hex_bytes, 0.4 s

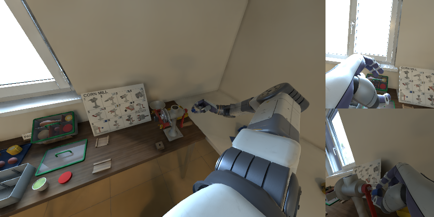R 205 433 549, -91 31 -29, -41 -51 76, 6, tips 16 31 124, 16 59 125, 7 46 62, -10 43 56, -22 42 51. L -453 284 41, 22 47 86, 67 57 -48, 48, tips 15 -15 124, 24 -78 125, 6 -79 126, -10 -40 66, -21 -39 59. Head -40 38. Camera 624, 0 61 79, 100 0 0

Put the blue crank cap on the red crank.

80386C8C475885F8AEFFF8008008008008008008008008008008008008008008008008008008008008007FB800800800800800800800800800800800800800800800800800
